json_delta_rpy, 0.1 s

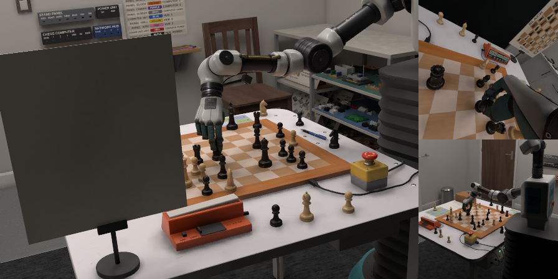R 665 -270 80, -1 0 -100, 67 74 -1, 8, tips 15 34 125, 24 55 126, 6 58 125, -10 42 59, -22 41 54. Base. Camera 1428 901 591, -50 -80 -33, -83 55 -7

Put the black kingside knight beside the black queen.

{"arm": {"position": {"x": -0.1, "y": -1.2, "z": 9.0}, "rotation": {"roll": 0.3, "pitch": -0.3, "yaw": -0.5}, "grip": 0.00}}
